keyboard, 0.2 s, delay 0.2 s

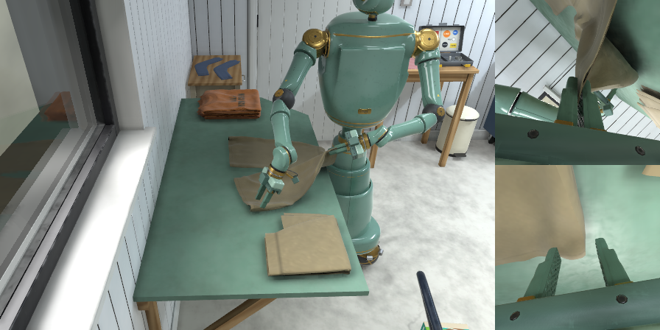R 53 987 1246, -41 90 -15, 31 -1 -95, 44. L 350 894 1457, -94 33 -2, 21 54 -82, 3. Base. Camera 1039, 0 55 83, 100 0 0

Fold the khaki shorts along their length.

R> d1 f10 s1 L> x3
